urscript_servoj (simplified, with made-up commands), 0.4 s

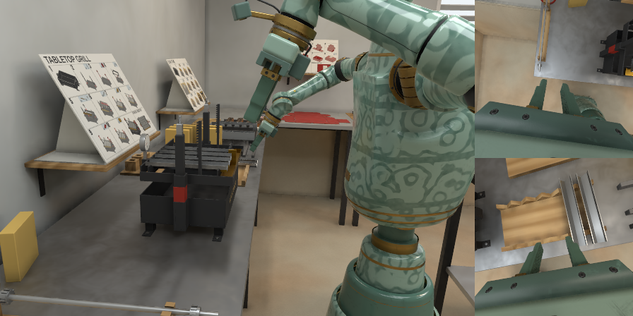R joints 93 89 -115 112 -134 44 28, 440 -471 113, 51 0 -86, 0 -100 0, 46. L joints 77 90 -42 122 132 -118 -115, 397 431 389, 39 2 -92, -10 -99 -7, 28. Torso joints 342. Base. Camera 365 1053 484, 9 -96 -27, -99 -10 3
right: servoj([1.6197, 1.5556, -2.0082, 1.9496, -2.3417, 0.7596, 0.4930])
right: rq_move(149)
left: servoj([1.3465, 1.5671, -0.7274, 2.1236, 2.2999, -2.0603, -2.0081])
left: rq_move(189)
set_torso([0.342])
set_base([0.000, 0.000, 0.0000])

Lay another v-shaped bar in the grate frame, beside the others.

right: servoj([1.5335, 1.5142, -2.0378, 1.6960, -2.0721, 0.5224, 0.2994])
left: servoj([1.3461, 1.5682, -0.7277, 2.1236, 2.2994, -2.0594, -2.0092])
